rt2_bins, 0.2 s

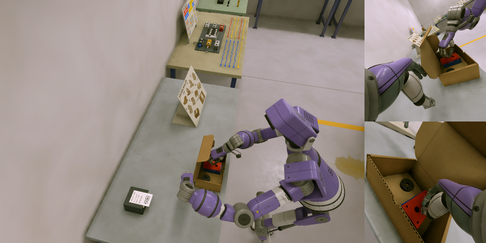R 486 -49 836, 8 -4 -100, 91 40 5, 3, tips 16 41 121, 21 56 123, 4 61 125, -13 63 121. L 594 206 934, -4 -23 -97, -26 94 -21, 66, tips 15 -6 124, 21 -87 125, 4 -88 125, -13 -88 121. Base. Camera 472 976 2202, 16 -69 -71, -97 -24 2

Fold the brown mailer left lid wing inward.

0 128 128 128 128 128 128 214 128 128 128 128 128 128 128 128 128 128 128 128 109 128 126 121 123 126 60 128 129 128 128 127 128 128 127 128 128 127 128 128 128 128
